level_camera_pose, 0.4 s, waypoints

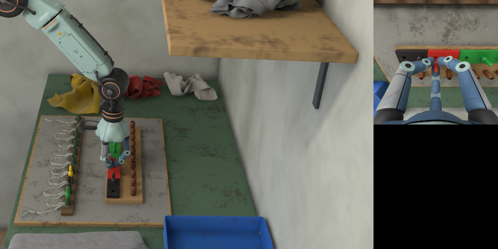R -135 979 1453, 0 100 0, 42 0 91, 6, tips 0 -11 146, 10 6 147, -9 5 146. Base. Camera 1861, 4 50 87, 100 -8 0
R466745613500600500542500591006t500500500i500500500m500500500 B500500500

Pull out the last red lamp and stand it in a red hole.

R468746613501600499541500591000t500515491i481486486m516491489
